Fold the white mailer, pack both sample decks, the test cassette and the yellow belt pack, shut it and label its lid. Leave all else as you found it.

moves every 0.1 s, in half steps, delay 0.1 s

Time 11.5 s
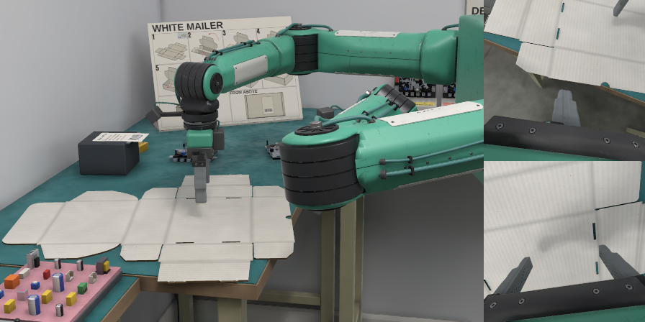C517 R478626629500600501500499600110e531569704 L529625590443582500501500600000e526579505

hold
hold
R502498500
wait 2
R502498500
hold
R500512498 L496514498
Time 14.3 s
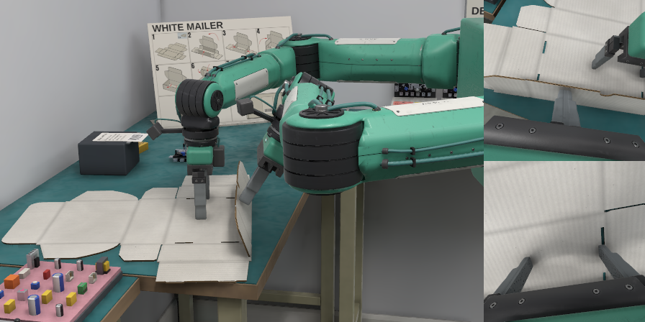C517 R477634628499600499501501600109e531574704 L495623597449586500500500600000e525575505

L459548504
L470542503500502500500
L480534502
L498510498500500496500
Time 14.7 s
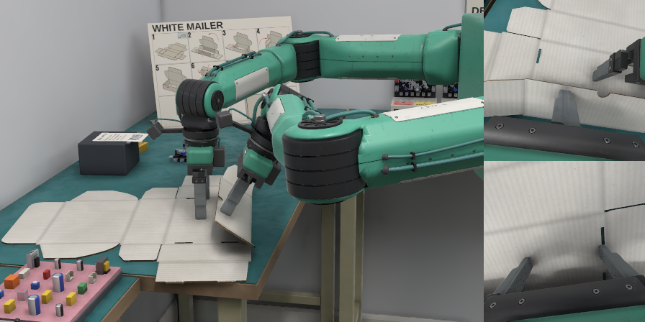C517 R477634628499600499501501600109e531574704 L489628597449586500501500600000e526578505

L523476490501500494500e503484486
L552454481501500494500e504470478
L577444473501500494500
L586466464499500494500
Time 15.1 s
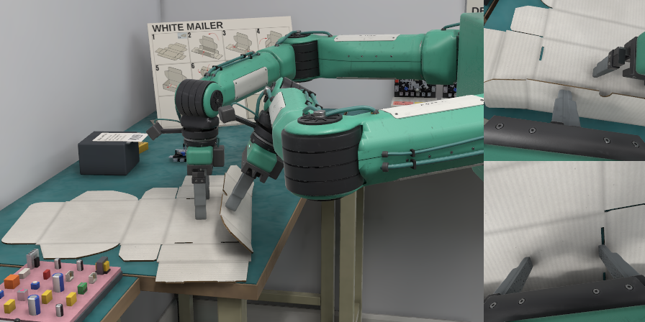C517 R478634628499600499501501600109e531575704 L496623595451587501501499600000e526574501

L583494454499500494500
L568526440499500494500
L542540424e537520425
L516544415501500494500e546516416
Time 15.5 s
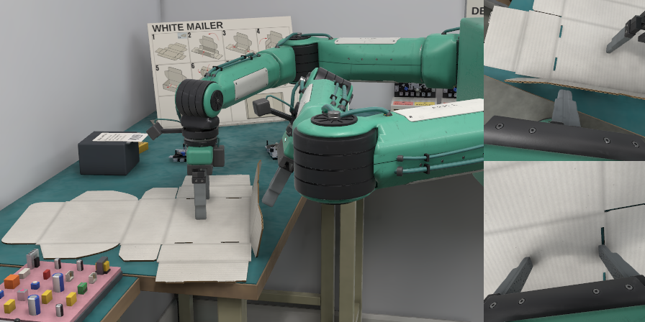C517 R478634628499600499501501600109e531574704 L511623585455589501501500600000e531576490

L499546409501500494500
L495538429
L496516463498500498500
hold
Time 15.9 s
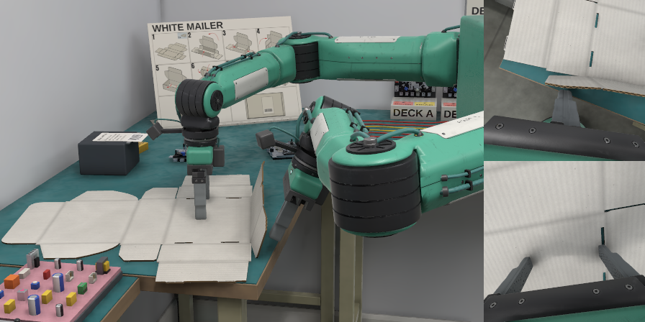C517 R477634628499600499501501600109e531574704 L511631568457590501501500600000e540579476

L500498502
hold
hold
hold
L498500502
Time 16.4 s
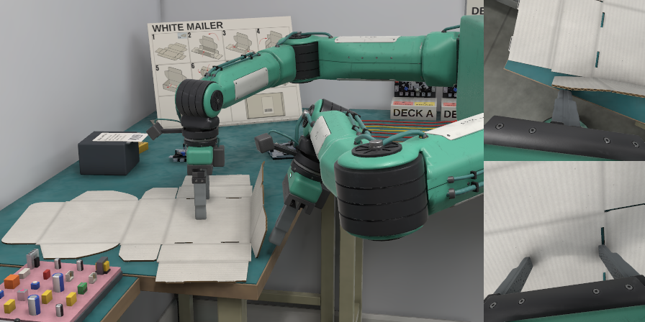C517 R477634628499600499501501600109e531574704 L511631569458591500501500600000e540578476

hold
hold
hold
L472504495
L442506492
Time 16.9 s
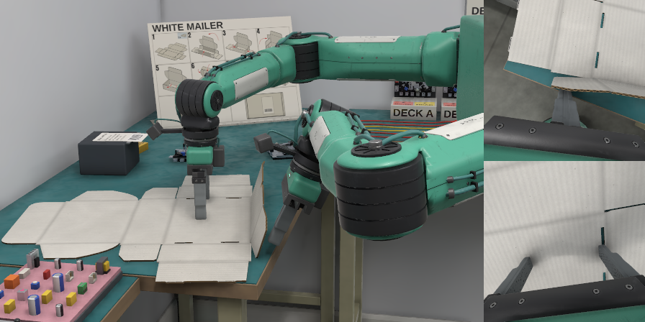C517 R477634628499600499501501600109e531574704 L510631569458591500501500600000e540579476

L428502499500500496500
L430496513501500492500e484494523
L439496532504500484500e474490536
L447500545509502475500
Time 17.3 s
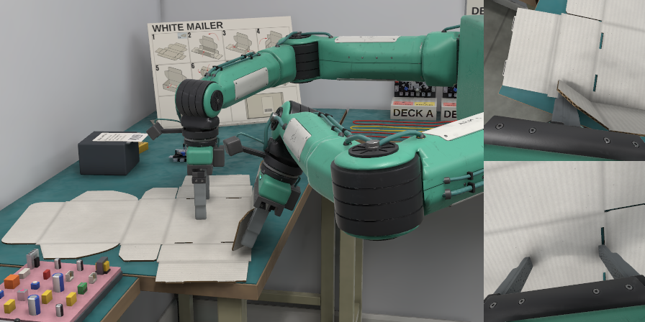C517 R477634628499600499501501600109e531574704 L496632570462592501501500600000e537578480

L462504559518504462500
L475506566527504452500
L497508568530504459500
L517510568527504469500
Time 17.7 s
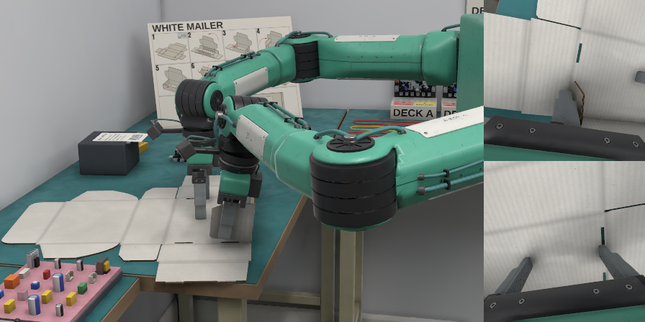C517 R477634628499600499501501600109e531574704 L489633582490598515501485599000e532582490

L537510558516504483500
L548510547
L536506526
L515502510
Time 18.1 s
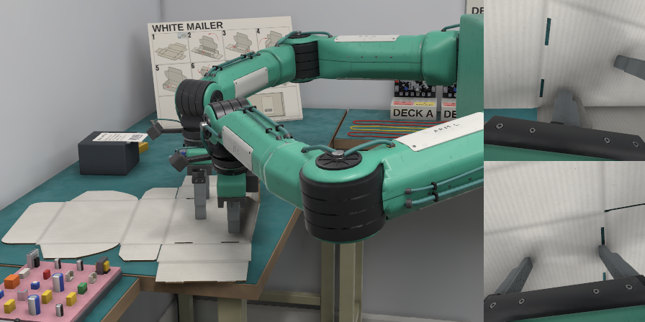C517 R477634628499600499501501600109e531574704 L496635593501597524501476597000e531586494

hold
L494500497
L469494487496500500500
L442490476492500501500e491480513
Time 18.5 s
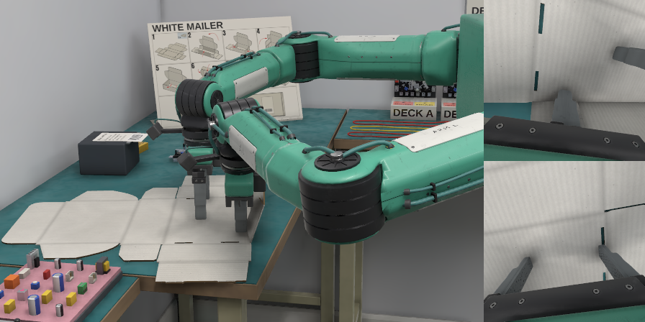C517 R477634628499600499501501600109e531574704 L496635593501597524501476597000e531586494

L430490473490500501500e488476519
L432494473490500501500e488482523
L433492463490500501500e490482517
L434492451490500501500
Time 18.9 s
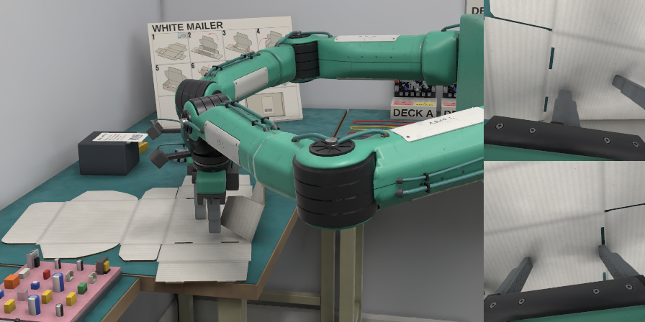C517 R477634628499600499501501600109e531574704 L480633586500599516502484599000e528581498

L438488436488498501500
L441490428488498501500
L437492424486500501500
L435498427486500501500
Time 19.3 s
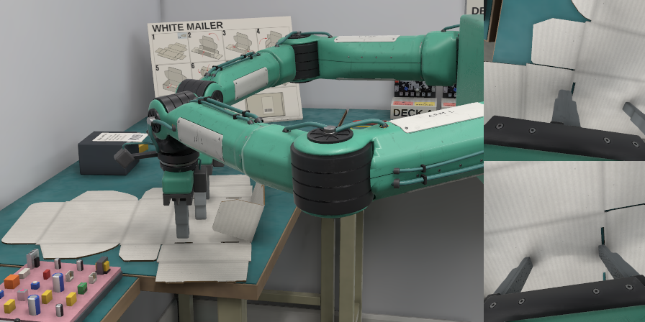C517 R477634628499600499501501600109e531574704 L469631574500600509501491600000e528578498

L432502431488500501500
L436504437488500501500
L460502460
L485500486
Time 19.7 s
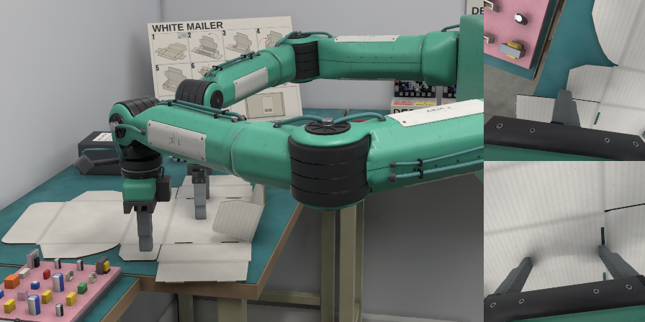C517 R477634628499600499501501600109e531574704 L455632560501600501501499600000e527576501

hold
hold
hold
hold
L502522502e500504504
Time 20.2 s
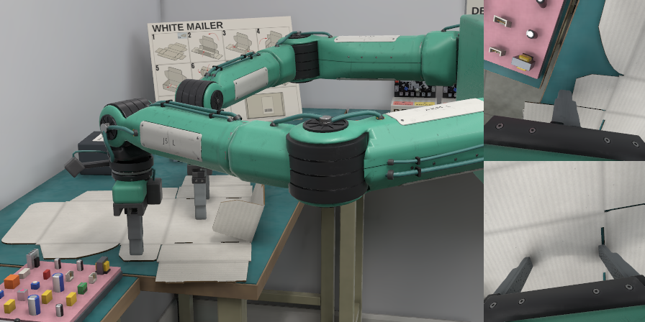C517 R477634628499600499501501600109e531574704 L455632559500600500501500600000e527576501

L502542504
L501534512
L500512518
L500500516
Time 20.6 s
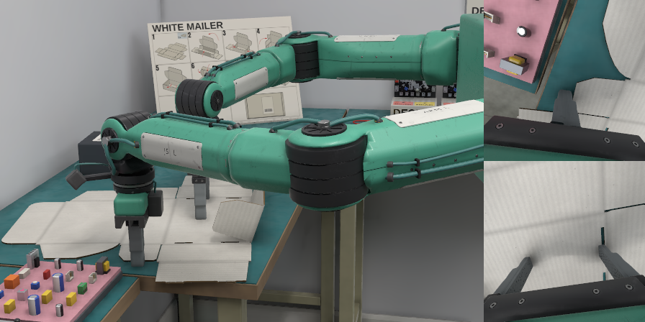C517 R477634628499600499501501600109e531574704 L455637561500600500501500600000e527578502

L501496508
L501488508
L501478510
L502462516
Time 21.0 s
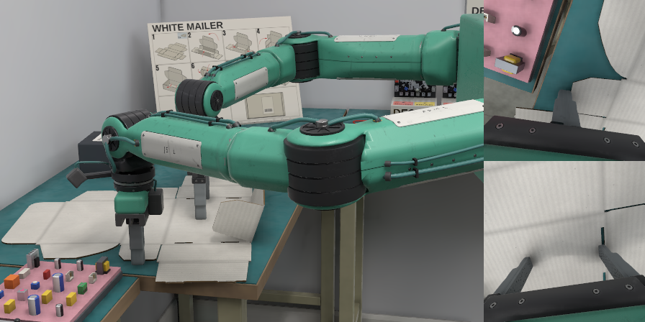C517 R477634628499600499501501600109e531574704 L455636561500600499501501600000e526577503

L501450526
L502448538
L501458550
L502474562
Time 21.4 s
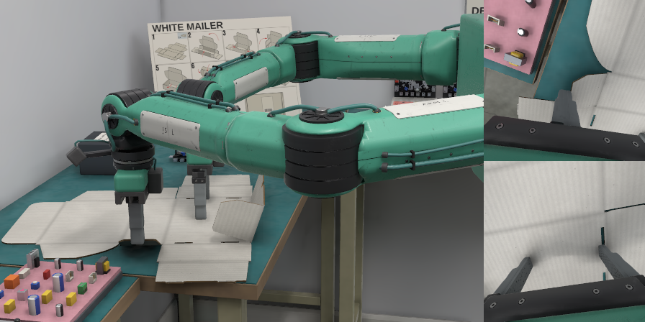C517 R477634628499600499501501600109e531574704 L455626565500600499500501600000e525573506

L501492570e489492547
L501506570
L500500562
L502506560
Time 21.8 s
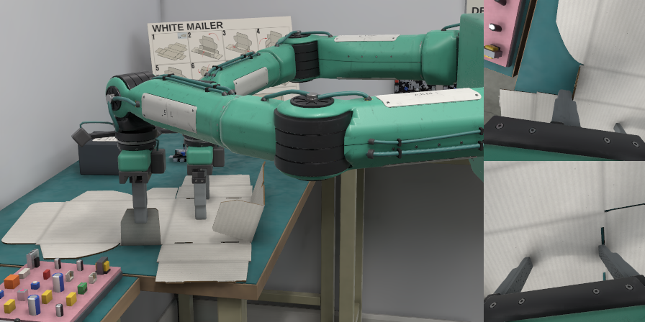C517 R477634628499600499501501600109e531574704 L455624579500600500501500600000e522571517

L502514559
L503524553
L501534546
L501546534
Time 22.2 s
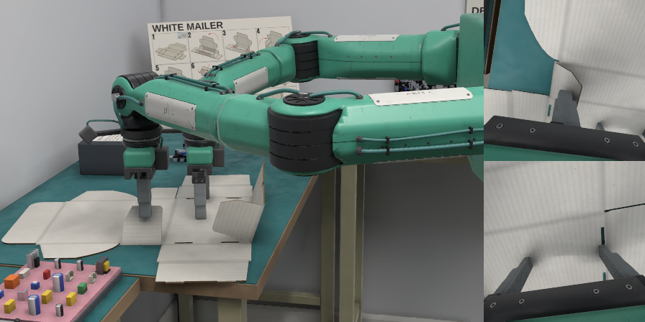C517 R477634628499600499501501600109e531574704 L455628590500600500501500600000e521574526

L500550524
L501534510
R504518502502498500475 L502508502500500502500
R507496507502500502500 L513480495500500504500e500484482
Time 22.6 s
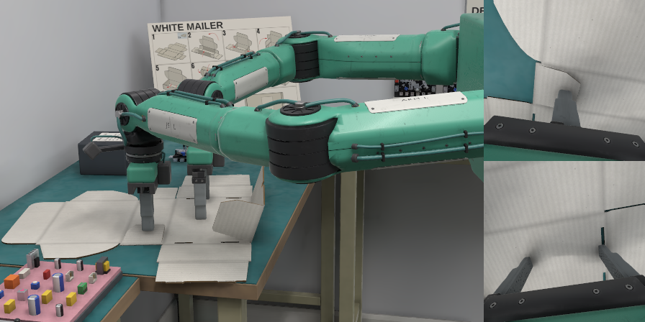C517 R477634628499600499501501600109e531573704 L455634594500600500501500600000e521578529

R509470515501500506460 L529454493499500508522
R512442519501500510500 L553450495501500510500
R518424524501500512482 L574464507501500510540
R530424543501500514500 L571488513501500508524
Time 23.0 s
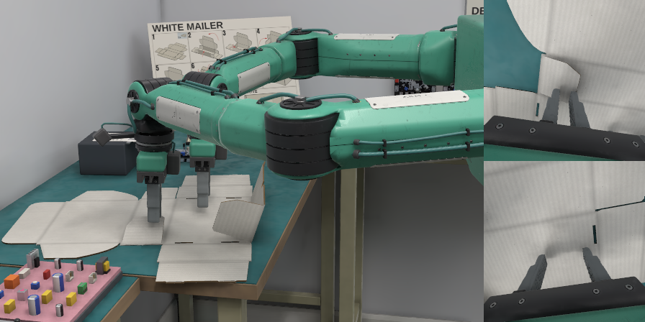C517 R479627631494600500501500600050e534569710 L462627594494600500501500600032e522573518

R542424564500500516484e549460573 L557502518499500508530
R559432574500500518500 L542512518499500506500
R575444574500500518486 L536516520500500504533e500504502
R594466561500500518500 L532518519502500504500
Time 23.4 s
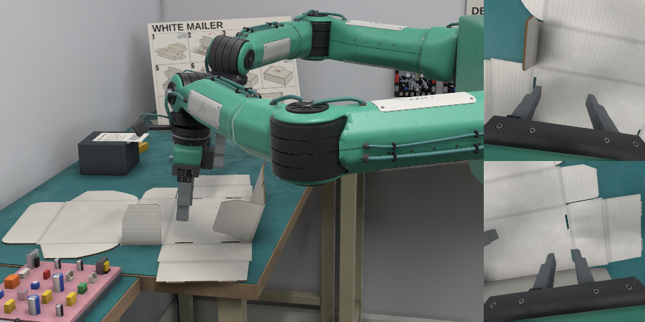C517 R489613644482598500501500600019e547562727 L473628598488599500501500600083e523574515

R608486551500500518485 L528520519502500504500
R612506543500500518500 L519526510
R603524538500500518500 L508530503
R568562527500500518500 L502530498500500500500
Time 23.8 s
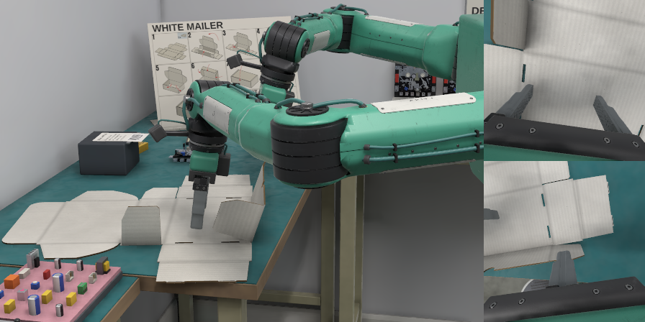C517 R511611655468595500501500600000e564564742 L478633601486599500501500600100e523577516

R527590513500500516500e530538523 L500524498
R508568505499500510500 L500522498
R502526500 L500526498
R500502498
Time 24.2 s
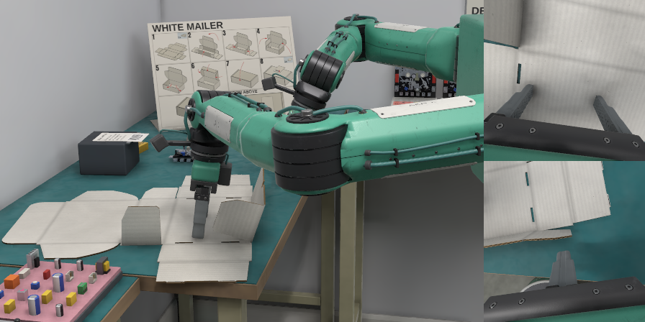C517 R517625658459591500501500600000e569570745 L478636601486599500501500600100e523578516

hold
L500526498
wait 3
R498500498
R496500498
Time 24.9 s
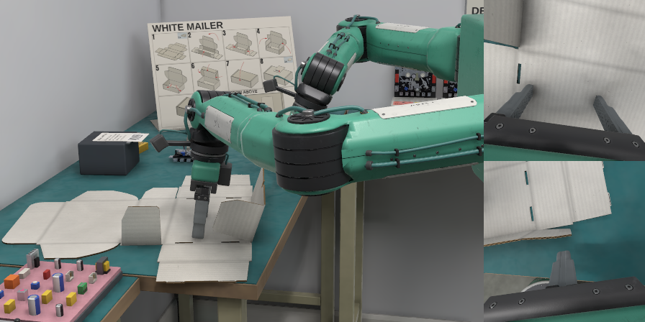C517 R517625658459591500501500600000e569570745 L478636601486599500501500600100e523578516

R496500498
hold
hold
R490518497
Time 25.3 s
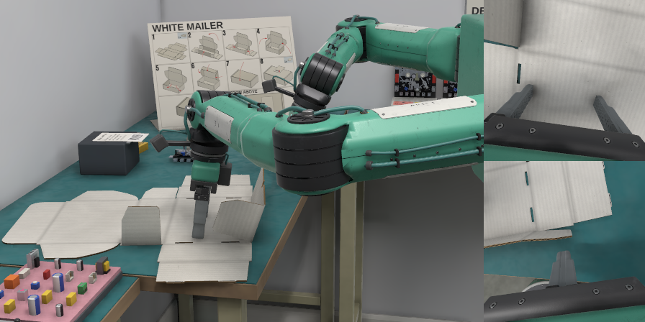C517 R516625658459591500501500600000e569570745 L478636601486599500501500600100e523578516

R478534496
R466534497
R456518498
R446504499502500502500
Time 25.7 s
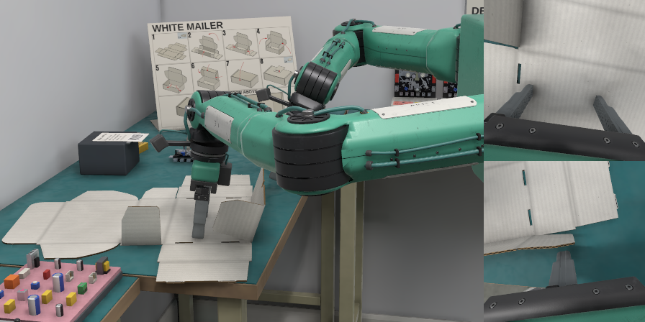C517 R511631657459591500501500600000e566573743 L478636601486599500501500600100e523578516

R438492496
R437488488500500496500
R440490476499500488500e453488465
R447496463494500479500
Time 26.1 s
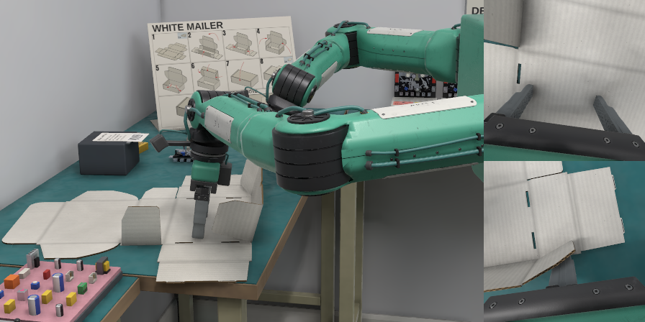C517 R499629656461592500501500600000e558572738 L478636601486599500501500600100e523578516

R457500450489500473500
R472504441480498462500
R486508436472496453500
R502512436472494461500
